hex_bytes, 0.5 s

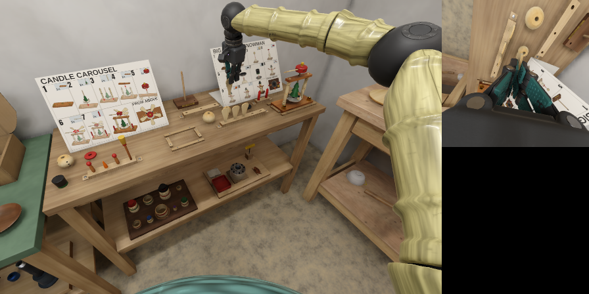R 52 351 813, 4 98 22, -58 -16 80, 3. Base. Head 3 43. Camera 1392, 0 68 73, 100 0 0

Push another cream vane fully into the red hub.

4C26138914EC4E0938FFF805800801800800
